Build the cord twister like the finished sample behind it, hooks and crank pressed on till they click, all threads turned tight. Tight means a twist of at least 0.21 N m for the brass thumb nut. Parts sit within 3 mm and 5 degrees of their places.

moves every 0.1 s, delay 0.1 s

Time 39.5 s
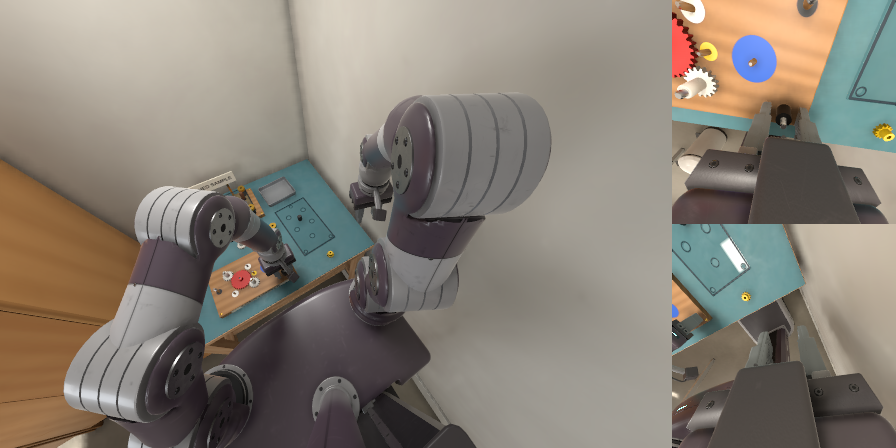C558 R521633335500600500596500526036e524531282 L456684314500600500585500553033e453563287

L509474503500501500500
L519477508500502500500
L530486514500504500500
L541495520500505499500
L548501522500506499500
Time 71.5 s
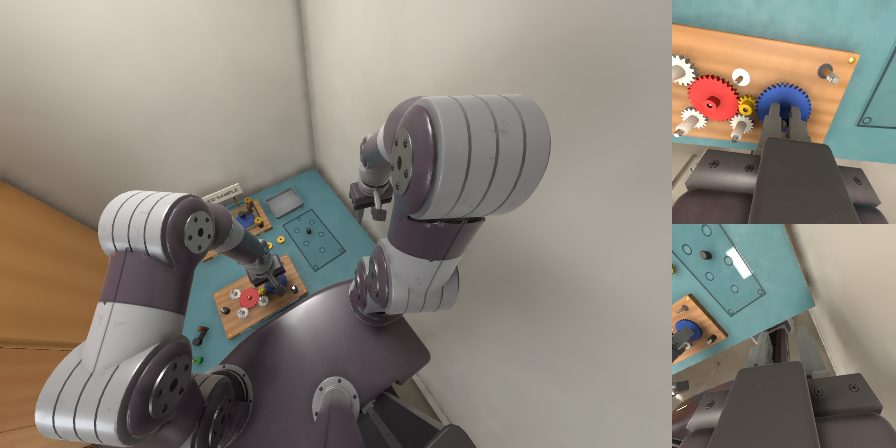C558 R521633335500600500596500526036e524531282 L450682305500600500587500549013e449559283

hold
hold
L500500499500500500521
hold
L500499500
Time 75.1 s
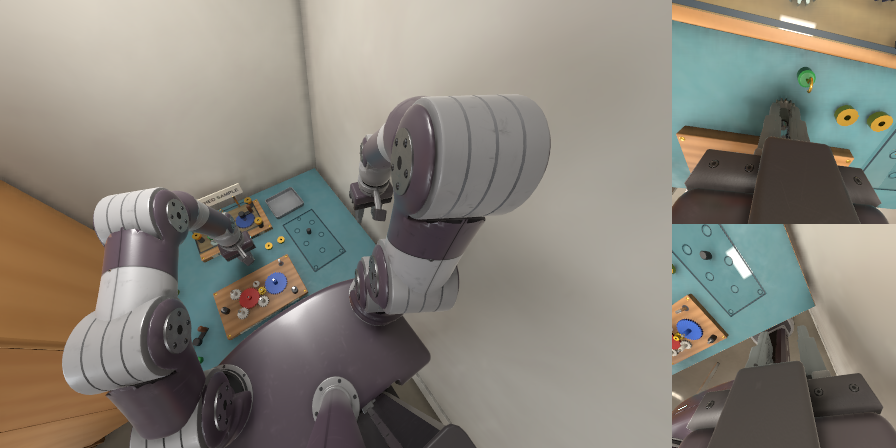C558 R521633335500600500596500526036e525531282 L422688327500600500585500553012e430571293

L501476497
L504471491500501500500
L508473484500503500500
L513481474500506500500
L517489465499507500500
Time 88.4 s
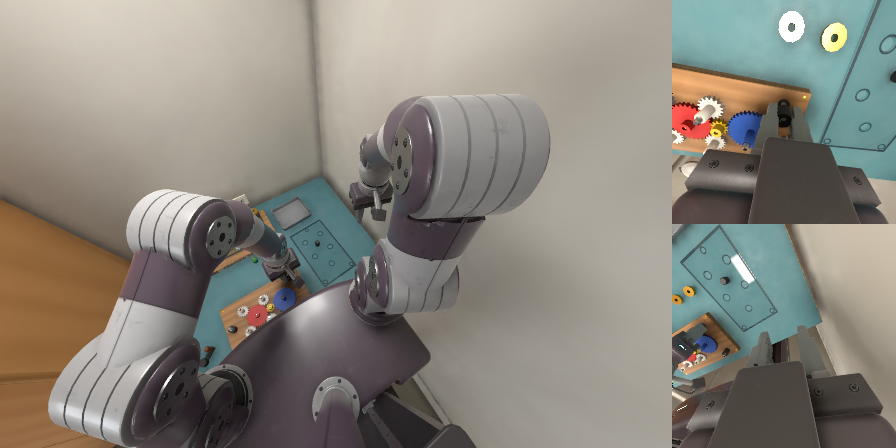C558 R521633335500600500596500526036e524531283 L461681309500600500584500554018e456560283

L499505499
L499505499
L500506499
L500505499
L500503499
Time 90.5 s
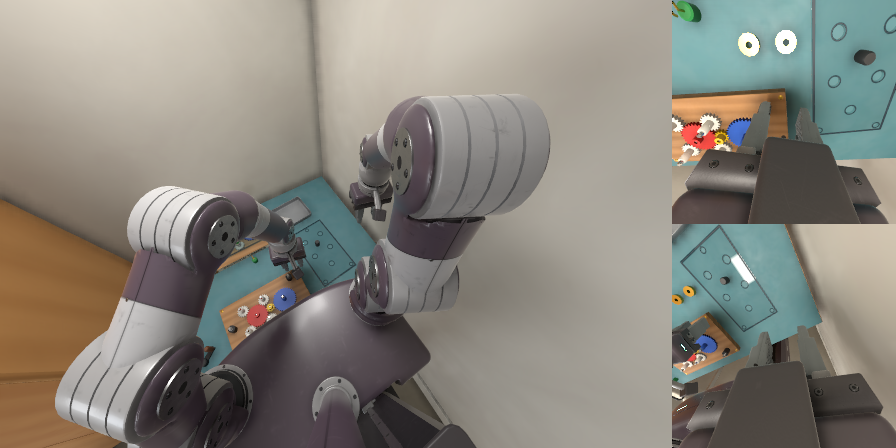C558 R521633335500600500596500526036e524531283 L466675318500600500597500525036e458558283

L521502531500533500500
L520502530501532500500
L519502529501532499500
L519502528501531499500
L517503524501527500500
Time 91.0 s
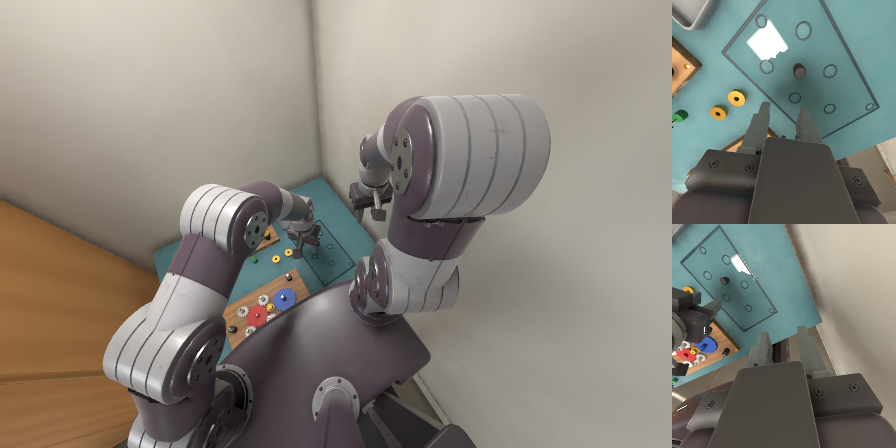C558 R521633335500600500596500526036e524531282 L477676334500600500594500466036e464567291

L512504518501519500500
L507504511501511500500
hold
hold
L500499499500500499500
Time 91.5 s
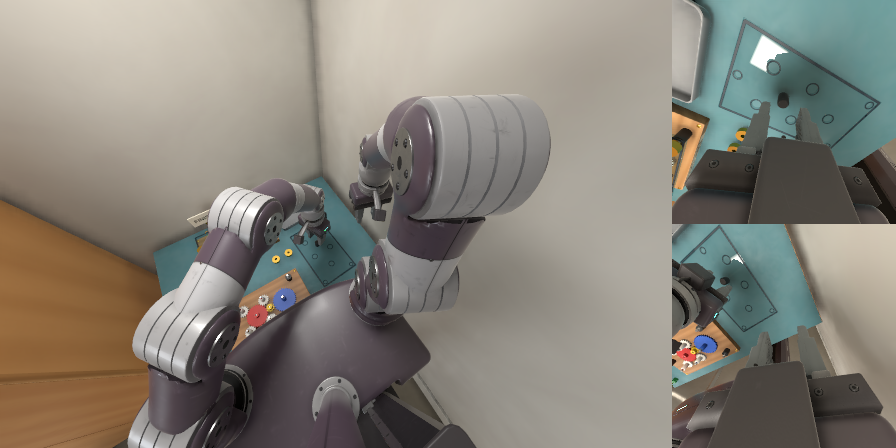C558 R521633335500600500596500526036e524531282 L483678343499600500580500440036e467573295

hold
hold
hold
L499512499
L498525499
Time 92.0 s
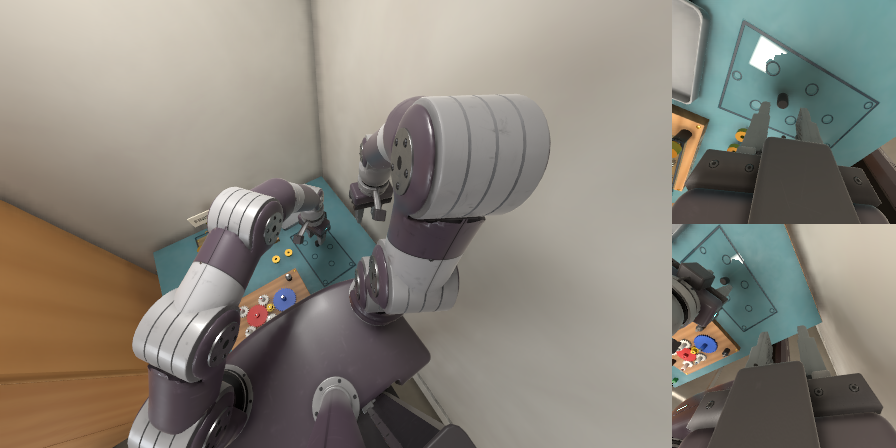C558 R521633335500600500596500526036e524531282 L483678343500600500580500440036e467573295

L498528499
L499522500
L500512499
L500504499501501500500
hold
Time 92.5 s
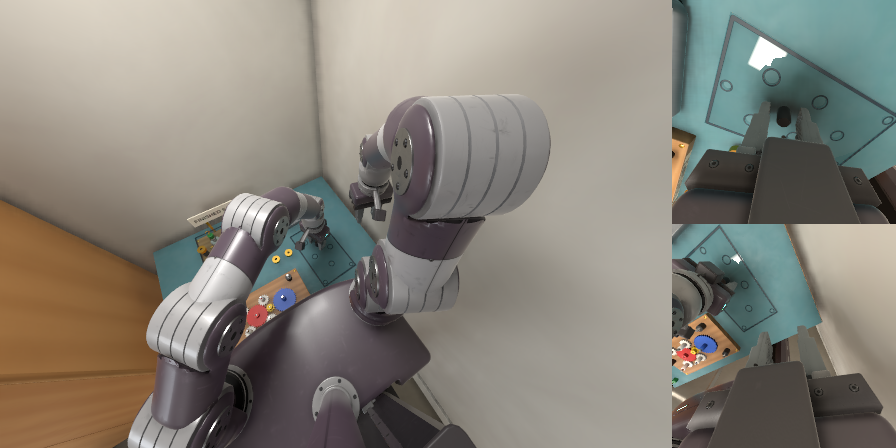C558 R521633335500600500596500526036e524531282 L482689343500600500580500440036e468581298

hold
L500499499500500500464
hold
hold
hold
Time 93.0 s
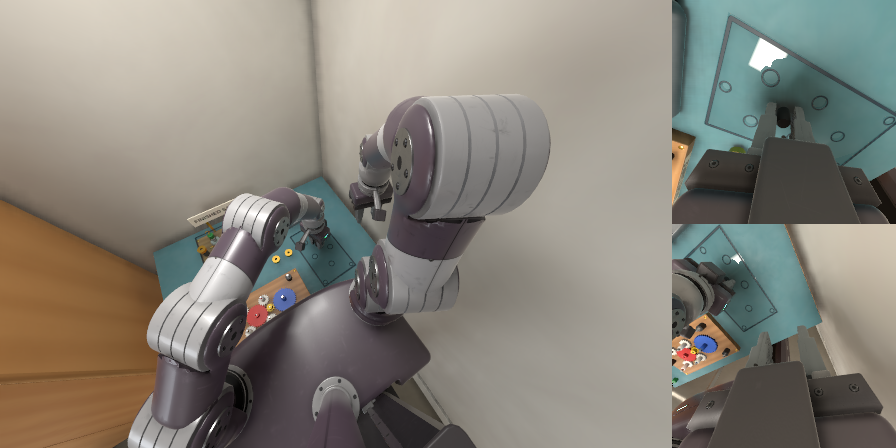C558 R521633335500600500596500526036e524531282 L483689343500600500579500439016e468581298

L499497499
L499487498
L497475498500499500500
L491467495500495500500
L483466491500489500500
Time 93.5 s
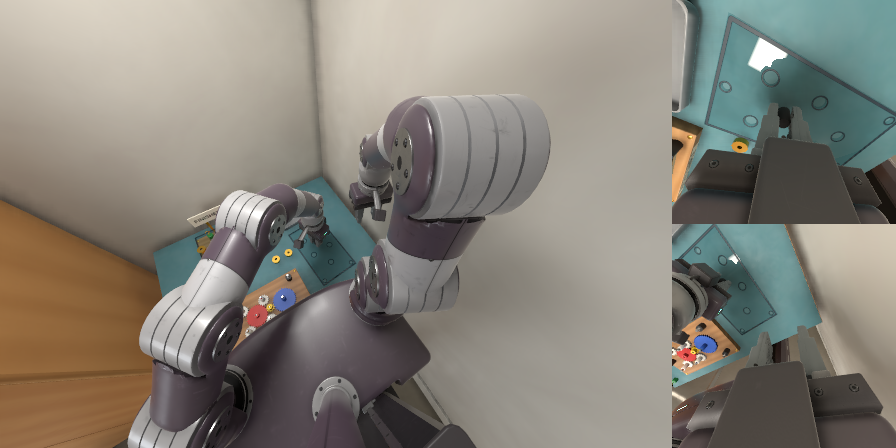C558 R521633335500600500596500526036e524531282 L482683342500600500580500440017e467577296

L471471486500481500500
L461477481499474500500
L455483478499469500500
L453485476499467500500
L451485476499466500500
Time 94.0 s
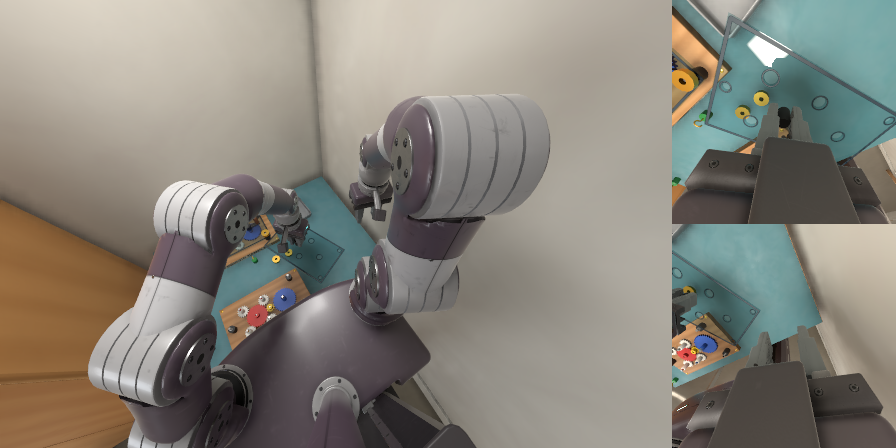C558 R521633335500600500596500526036e524531282 L464671334500600501598500478017e457563289

L451486476499467501500
L450486476499467501500
L451488475499467500500
L451495476500466500500
L451503477500467501500
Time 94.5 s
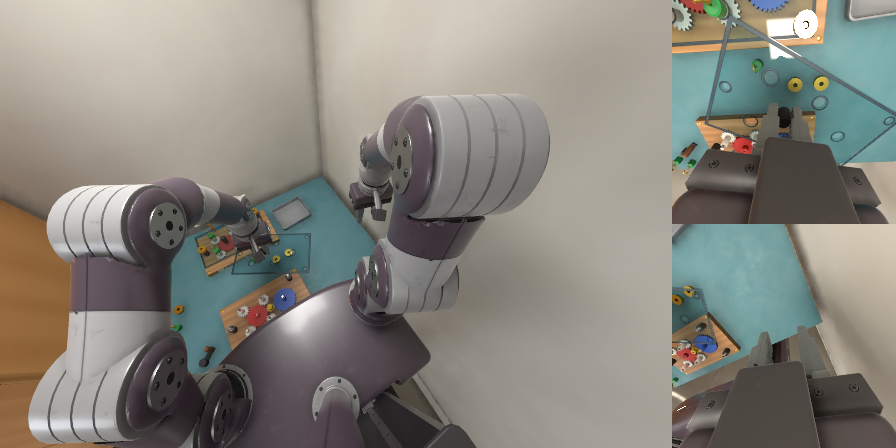C558 R521633335500600500596500526036e524531283 L439665322501600500593499537017e443553280

L455511478499470501500
L460515480499473500500
L470513485500480500500
L481509490500488501500
L490504494
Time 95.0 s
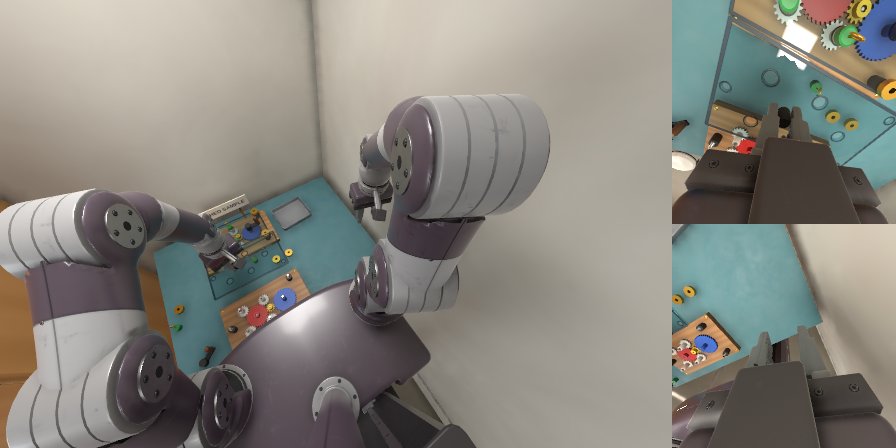C558 R521633335500600500596500526036e525531282 L420671313501600500567500574017e432554278

hold
L500499499500499500500
hold
hold
B499500500
B492500500
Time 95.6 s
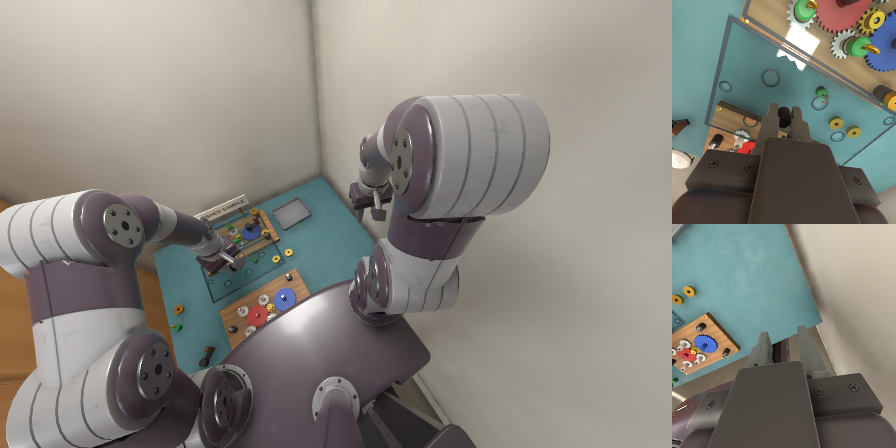C558 R521633335500600500596500526036e525531282 L419671312500600500565501576017e430555278

B478500500
B461501499
B449501499
B443501499
B442500500
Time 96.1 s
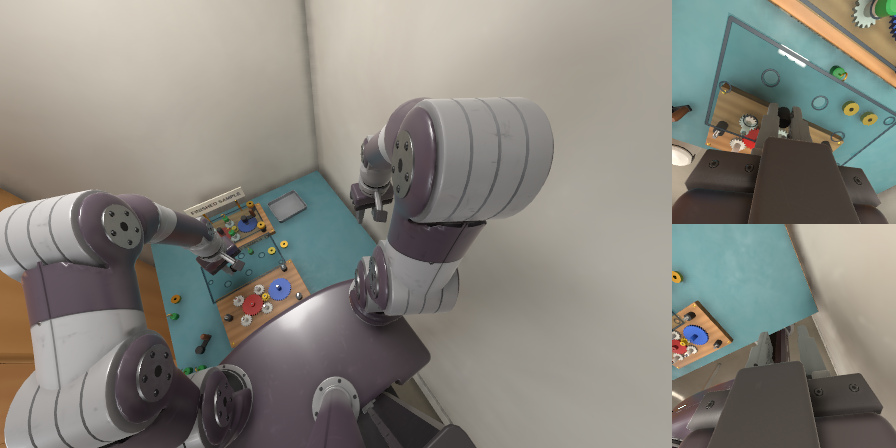C559 R522633334500600500596500526036e525531280 L420671311500600499565501576017e431554276

B447500500
B458500500
B473501499
hold
hold
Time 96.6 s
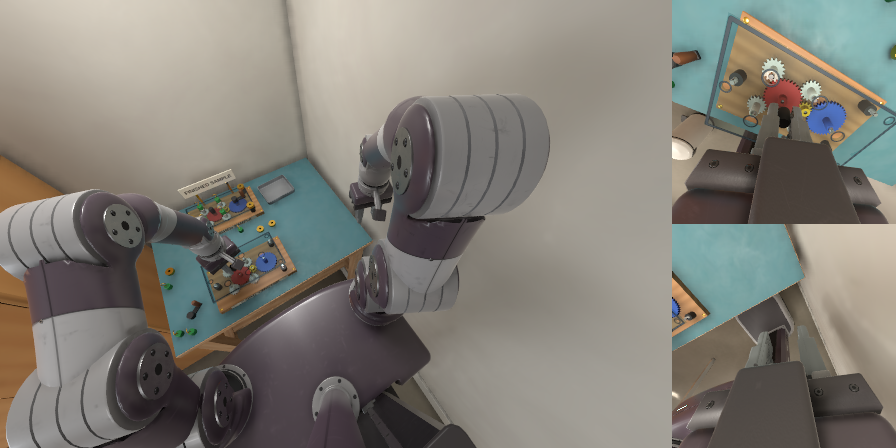C558 R521633336500600501596500526036e523531284 L418671313499600500565500576017e429555280

hold
hold
hold
hold
hold
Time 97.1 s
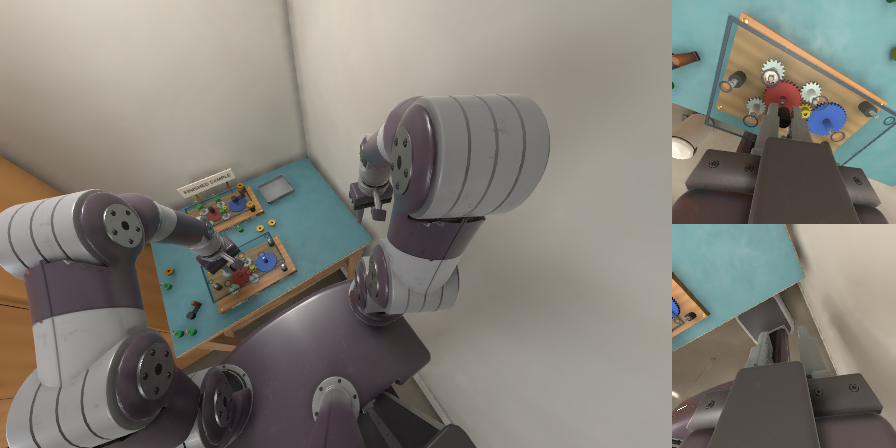C559 R521634335500600500596500526036e525531282 L419672312500600499565501576017e430555278

hold
hold
L500500499
L501501498
L502503497
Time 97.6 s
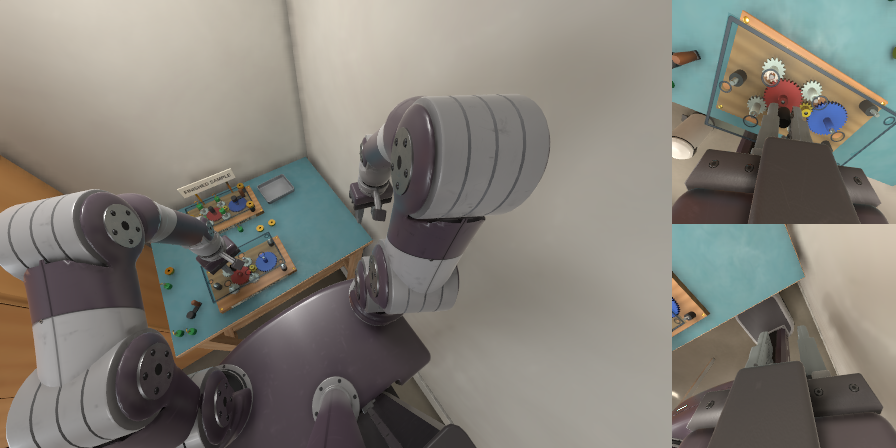C558 R521633335500600500596500526036e525531282 L419672312500600500565501576017e430555278

L502503498500501500500
L501504498
L501504499
L501504499
L500504499
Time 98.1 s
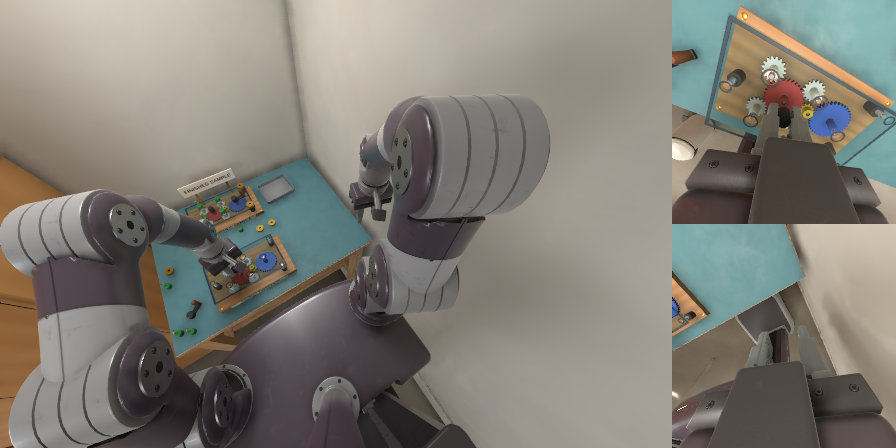C558 R521633335500600500596500526036e525531282 L419674311500600499565501576017e430556279

L500504499
L500504499
L500504499
L500504499
L500504499
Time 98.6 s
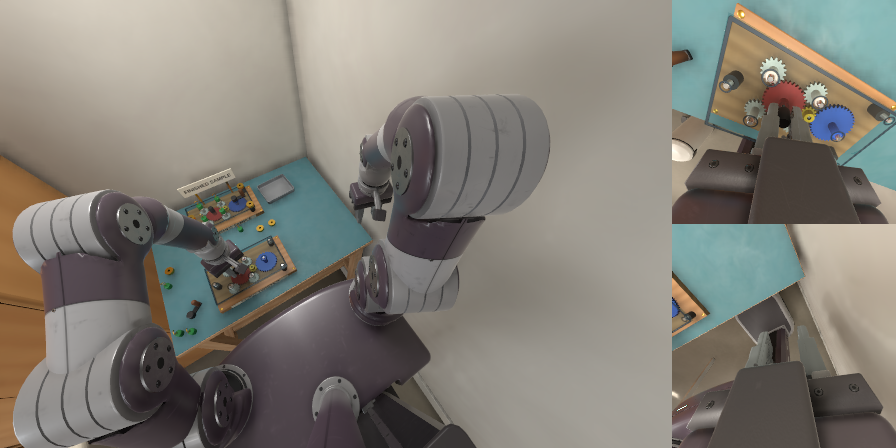C558 R521633335500600500596500526036e525531283 L419677311500600499565501576017e430558281

L500505499
L500503499
hold
L500500499500500500500
hold
L500500499500500500527
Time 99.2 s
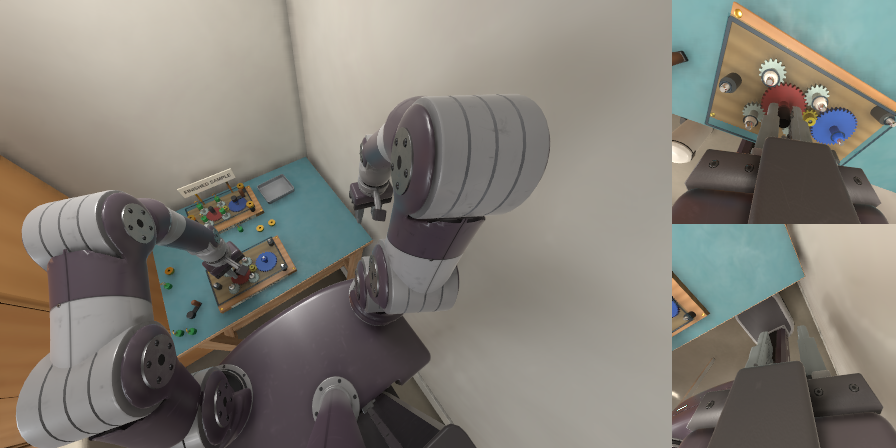C558 R521633335500600500596500526036e525531283 L419679311500600500565500576017e429559282

hold
L500499499
L500496500
L501493500
L497489499
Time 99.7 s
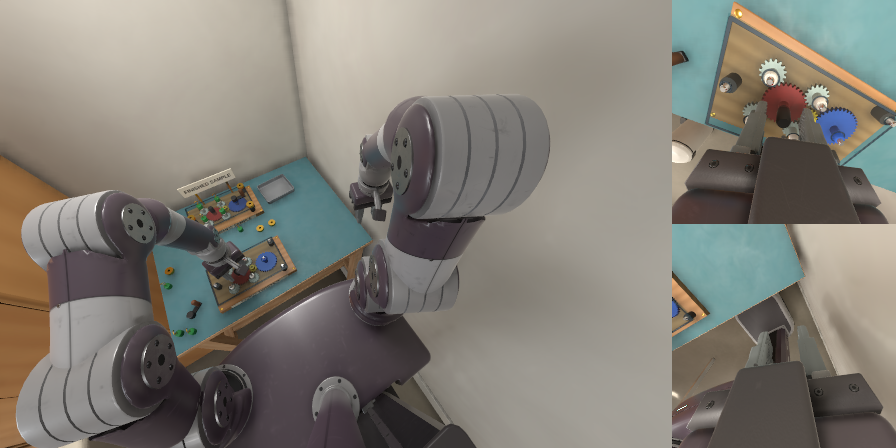C558 R521633335500600500596500526036e525531282 L419679311500600500565500576044e429559282

L491484499500499500500
L478486501500496500500
L462493503500493500500
L450500503500490500500
L443503503500489500500
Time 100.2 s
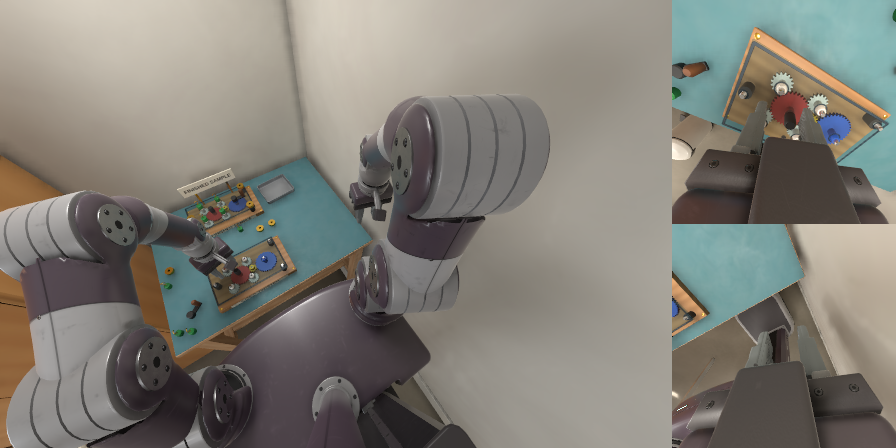C558 R521633336500600500596500526036e524531283 L411673312500600500561500579044e425557279

L442505503500489501500
L440505504500489501500
L442505503500489501500
L442505503500489501500
L444505503500489501500
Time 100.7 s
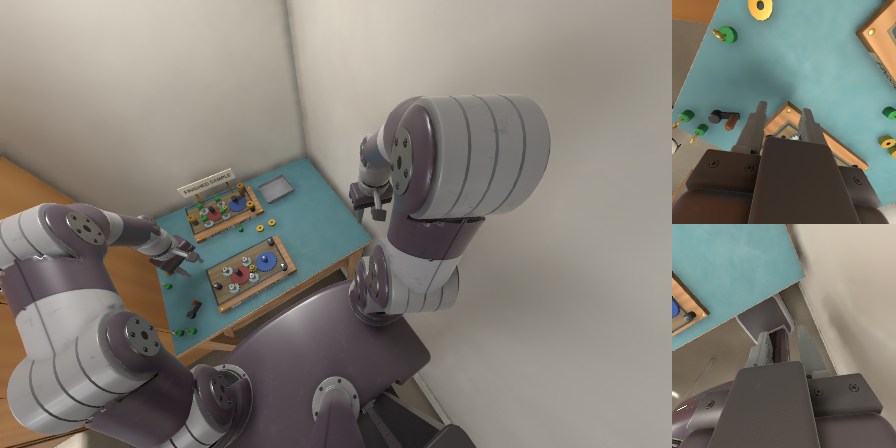C558 R521633335500600500596500526036e525531282 L381675314501600500545500590044e408565279

L446505504500489501500
L455504503500492501500
L467503502501494501500
L482501500
L493500500
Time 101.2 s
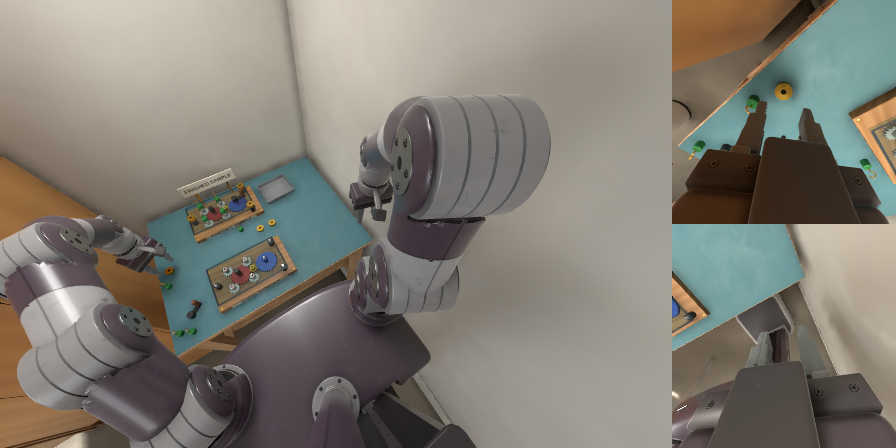C558 R522633335500600500596500526036e525531282 L357678316501600499530500596044e395576279

L499499500500500501500
hold
hold
L500505499
L500513499
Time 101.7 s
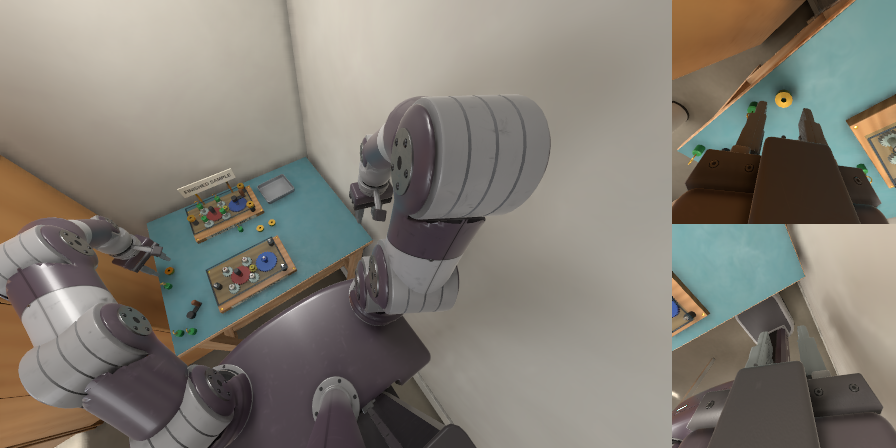C558 R521633335500600500596500526036e525531282 L355678316500600500529500596044e394577279

L501520499
L501524500
L501522500
L501516499
L501509499
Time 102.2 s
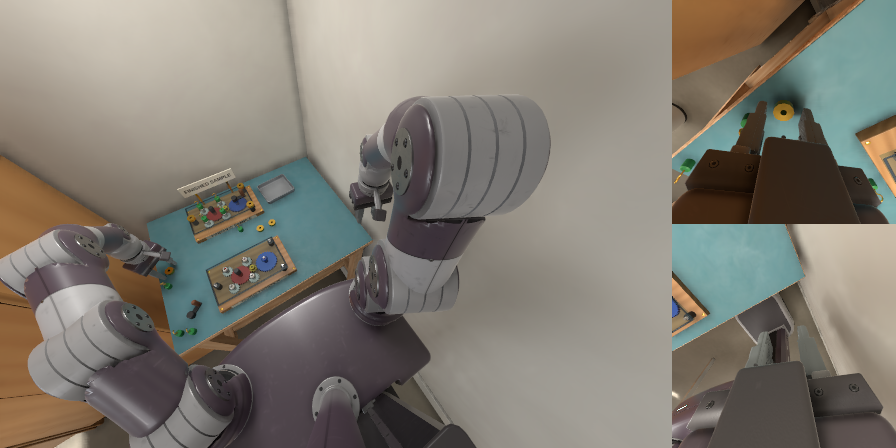C558 R521633335500600500596500526036e525531282 L355688316500600500529500596044e392584281

hold
hold
hold
hold
R490505503500495500508 L500499499500500501460
R478511507500489500500 L501497499500500501460
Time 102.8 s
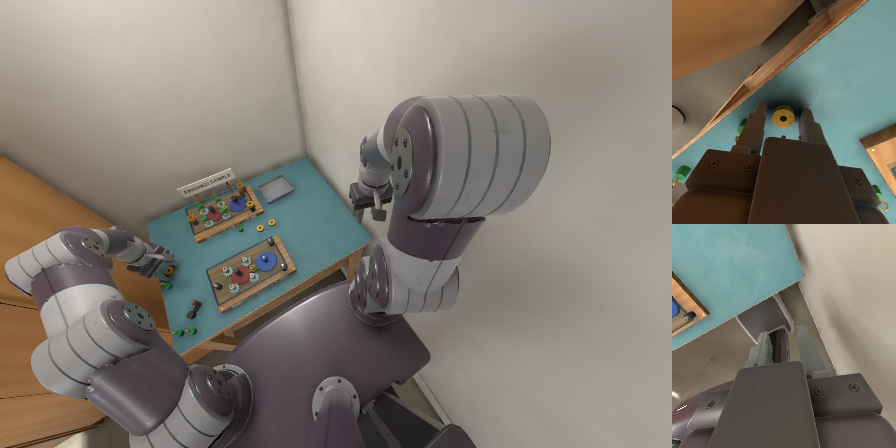C558 R521633335500600500596500526036e525531282 L355691316500600500529500596044e392586282

R466517512500482500500 L501487499500500500460
R457521516500477501500 L502475498500499500490
R453524517500474501500 L505464493500496500490
R453524516500473501500 L511459485500493500490
R452524516501472501500 L518460474500488500500
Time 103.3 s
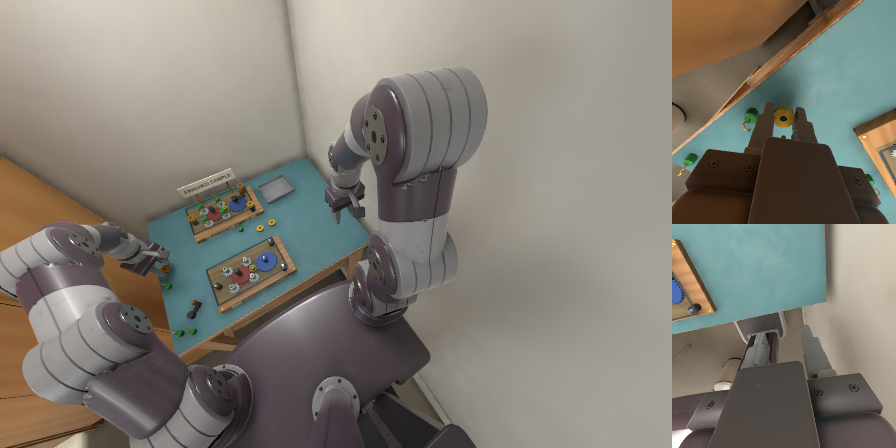C558 R504642342501600499583500555044e520534298 L356682315499600500527500596026e394578279

R453524516501473502500 L525465466500484499500
R452524516500473502500 L528469462499482499500
R452524516500473501500 L529470461499481499500
R452524517501473501500 L529471460499480499500
R453524517501473501500 L528471461499480499500
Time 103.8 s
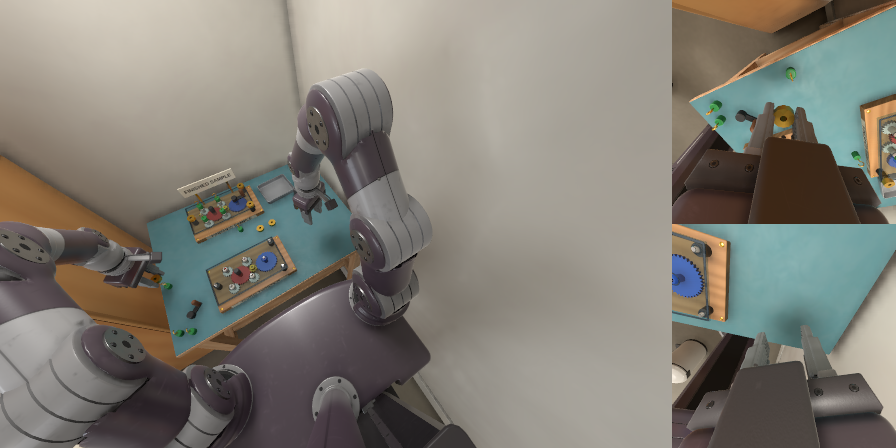C558 R479655350501600499548500588044e503544315 L367665299499600500500500600026e405557267

R453524517500473501500 L529470461499481499500
R453524516500473502500 L529471461499481499500
R452524517501473502500 L529471460499480499500
R453524517501473501500 L529471460499480499500
R456522516501475501500 L529471461500481499500
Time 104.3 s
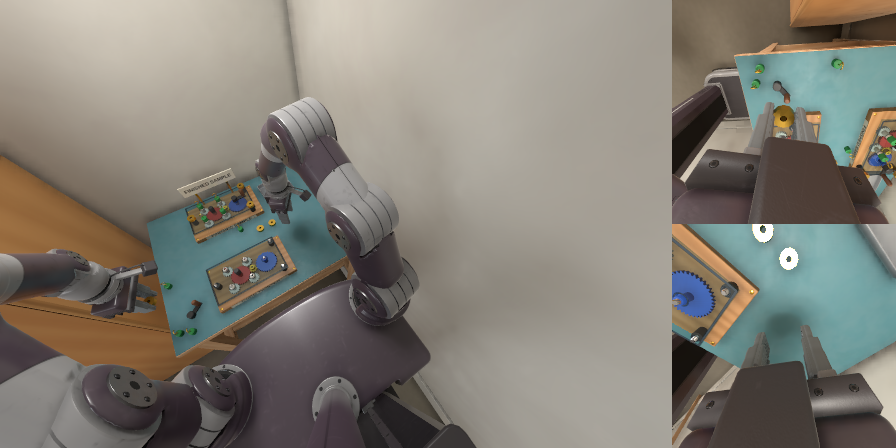C558 R455668359501600499502501600044e486559325 L382650279499600500465499594026e420542250

R460520514501478501500 L528471462500481499500
R470515511501483501500 L527473464499482499500
R481510507500490501500 L524476468499484499500
R490505504500495501500 L519481475499488499500
R497501501 L513487483499493499500
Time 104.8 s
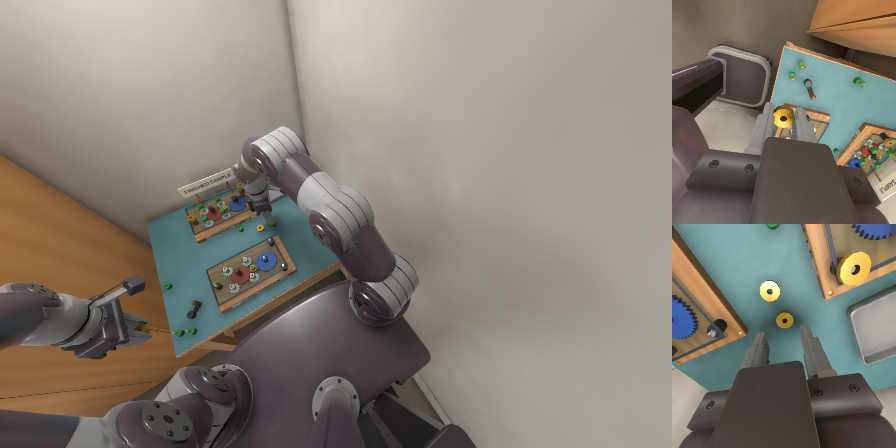C558 R437677365501600499469501595044e475574330 L395636261499600500438499578026e442534234

R500499500501500501500 L507493491499496499500
hold
hold
hold
hold
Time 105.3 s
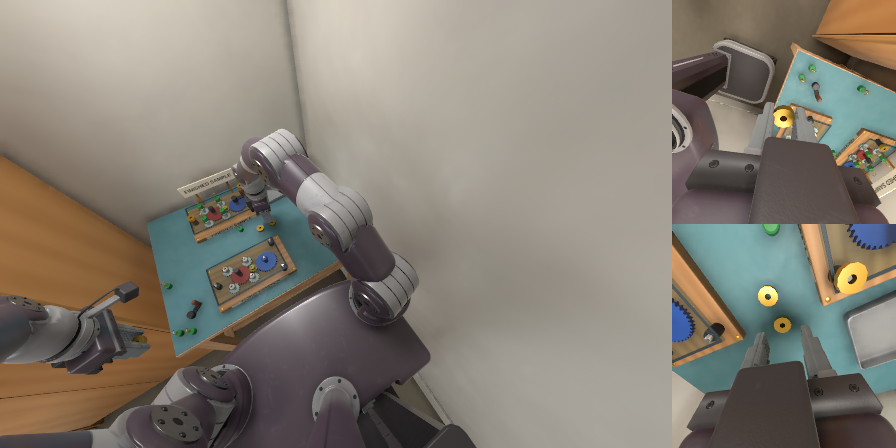C558 R436677366500600500468500595044e475575330 L398633256500600499432501573026e446533231

hold
R502498499 L502499499
hold
hold
hold
R501509499
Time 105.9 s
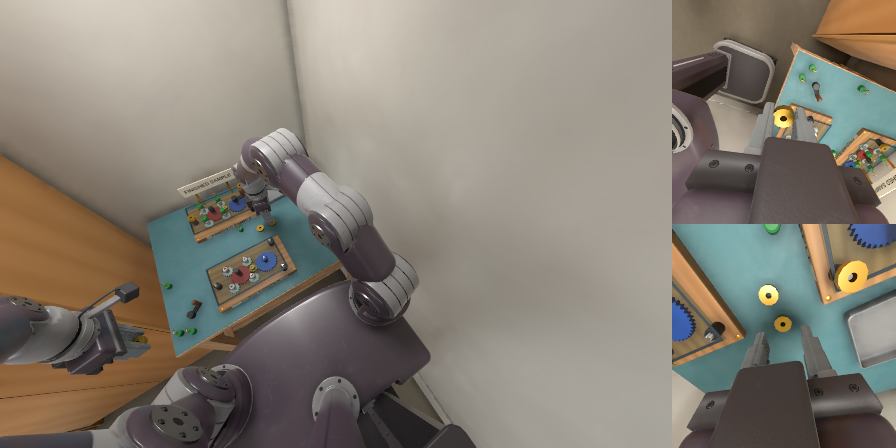C558 R436677365500600500468500595044e475574330 L399633256500600499432501573026e447533231

R502518499
R503525498
R503525498
R502520499500501501500
R501514499
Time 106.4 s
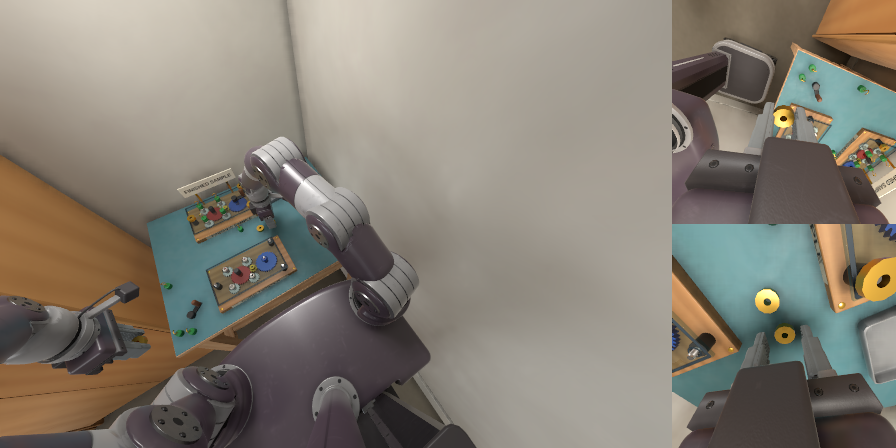C558 R437688365500600500468501595044e473580332 L399633256500600499432501573026e447533230

R501507499
hold
hold
R501499499500500500460
R501499500500500500460
R501499500500500500468
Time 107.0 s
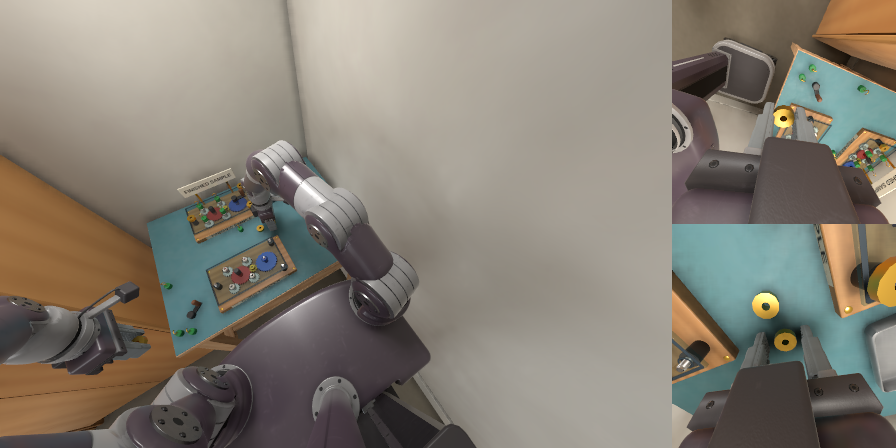C558 R437690365500600499469500595032e472583333 L399633256500600499432501573026e447533231

hold
R501497499
R501487499
R501476497500499500500
R501470492500496500500
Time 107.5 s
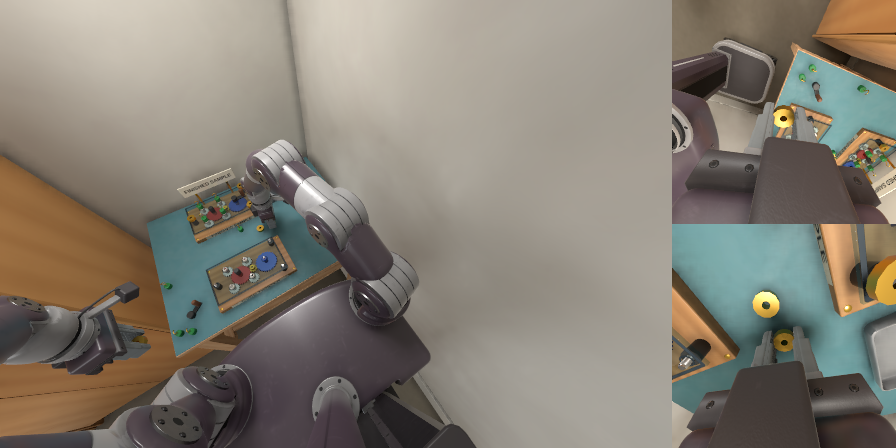C558 R437689365500600499469500595025e473582332 L399633256500600499432501573026e447533230

R502471484500493500500
R504477474500487500500
R506484464500482499500
R507489459500480499500
R507493458500480500500
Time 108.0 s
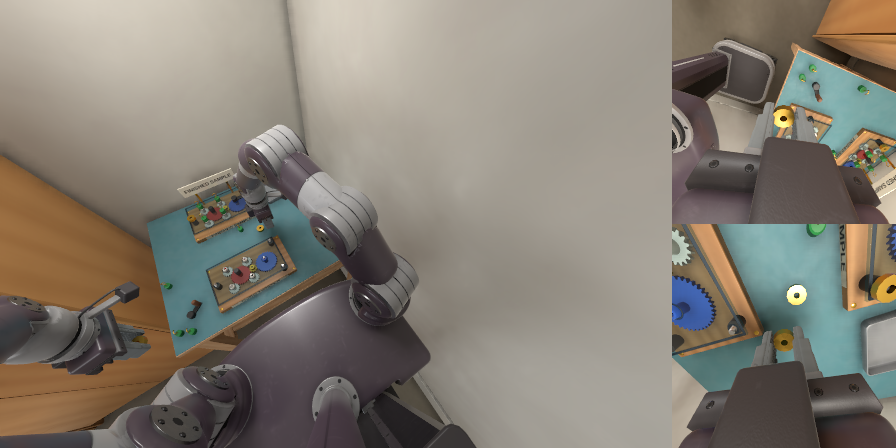C558 R438677355500600500453500588025e475568325 L399633256500600499432501573026e447533231

R506495466499483500500
R504497476499488500500 L501499500
R502498488
hold
hold
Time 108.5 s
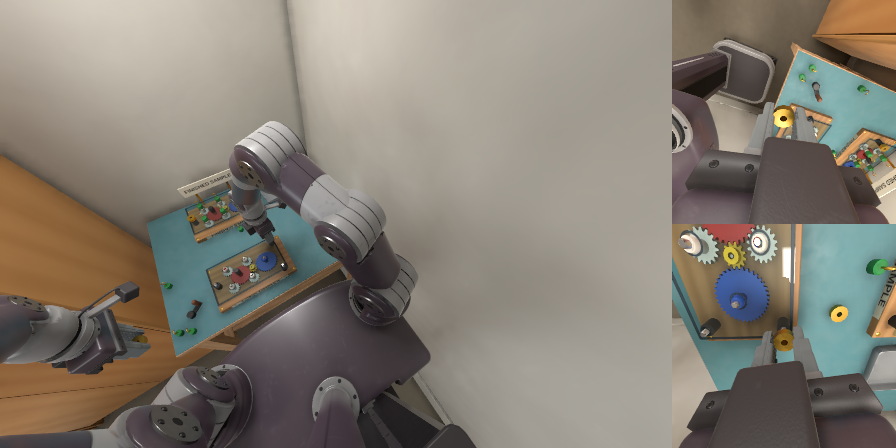C558 R441674340500600500433500574025e476562317 L398633257500600499432501573026e446533231

hold
hold
R501500499
R502501499
R502502500
R502502500
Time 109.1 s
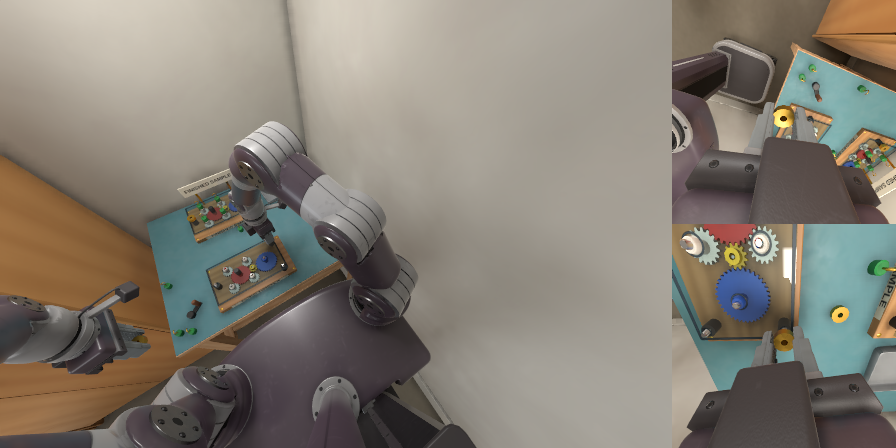C558 R441675340500600500433500574025e476562317 L398633257500600499432501573026e447533231

R501502500
R501503500
R501504500
R501504500
R501504500
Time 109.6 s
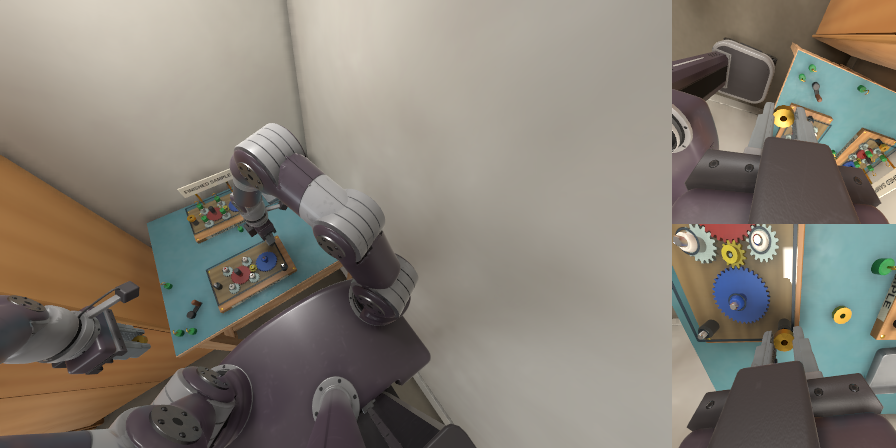C558 R441677340500600500433500574025e475563318 L398633257500600499432501573026e447533231

hold
hold
hold
L502507508e492499505
Re500500500 L503516518e480497512
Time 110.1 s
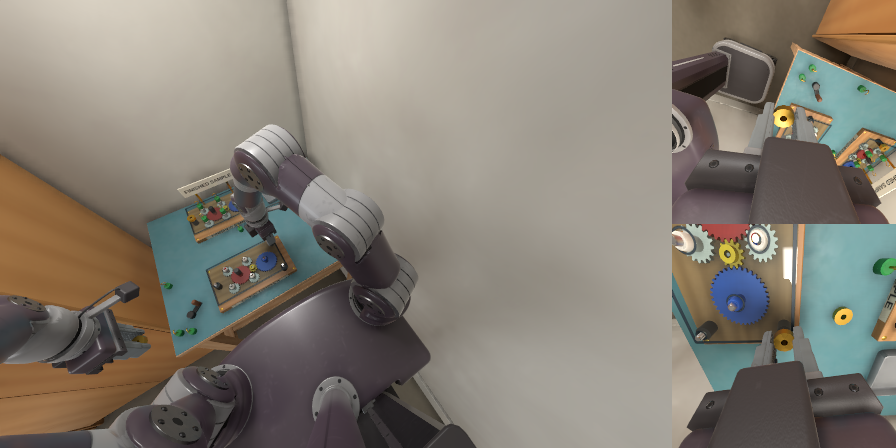C558 R441678341500600500433500574025e475564318 L398633257500600499432500573026e446533231

L504525528
L505530534
L506534537
L506534539
L506534538
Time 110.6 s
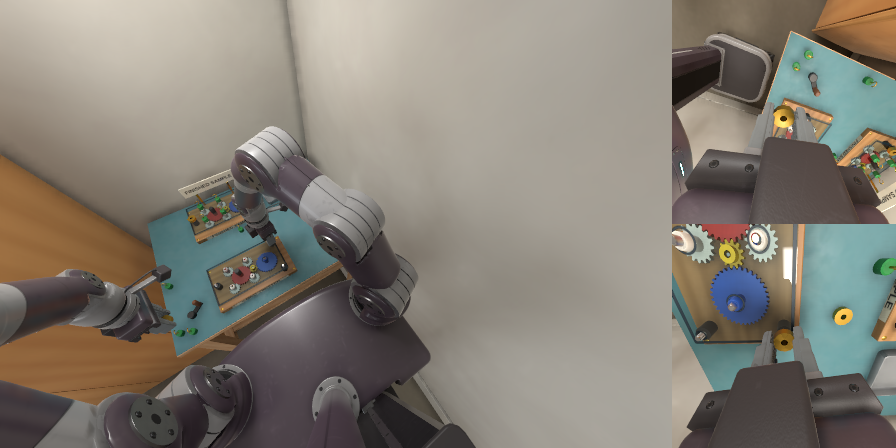C558 R441678341500600500433500574025e475565318 L400647271500600498432501573026e433536243

L506534538
L506535538
L506533537
L506531535
L505528531
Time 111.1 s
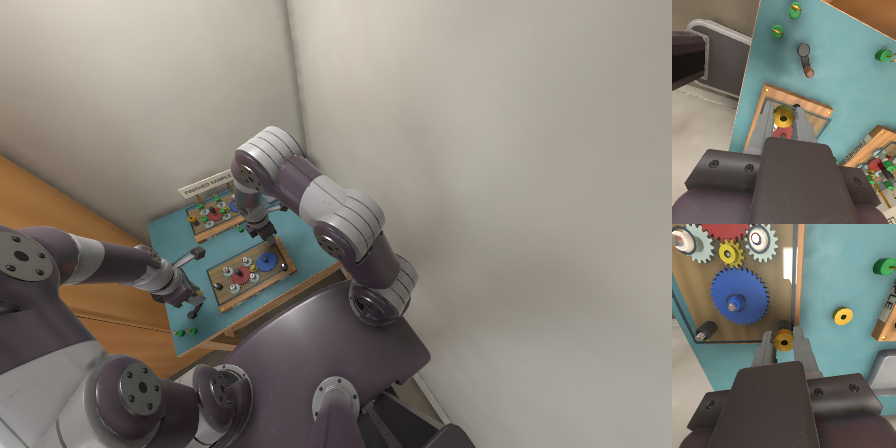C558 R441678340500600500433500574025e475565318 L402665290500600499432501573026e422547264

L504522523
L503515516
L502508508
hold
hold
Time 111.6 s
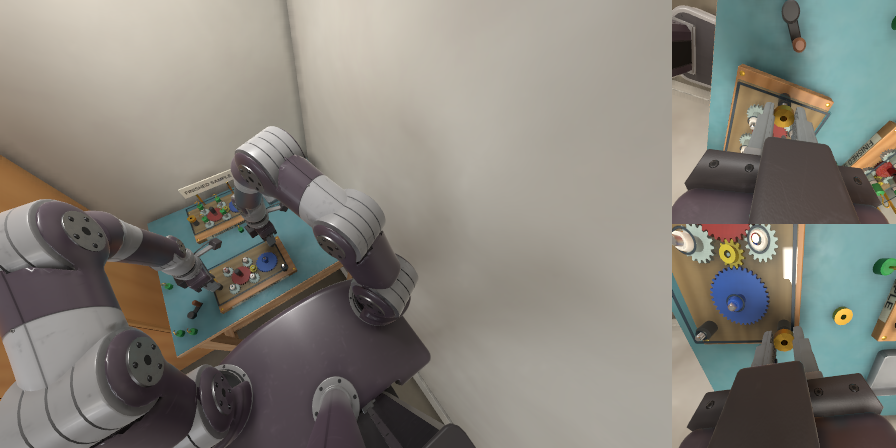C558 R441678340500600500433500574025e475565317 L404676301500600499432501574026e420556275

hold
hold
L500501500
L500503500
L500504499
L501504499
